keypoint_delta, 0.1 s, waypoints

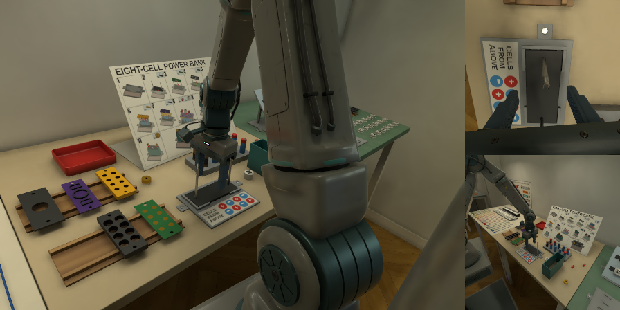R -7 419 632, 0 100 1, -77 0 64, 66. Camera 1282, 6 48 88, 99 -12 0

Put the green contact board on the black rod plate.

R478500476513500522487500478
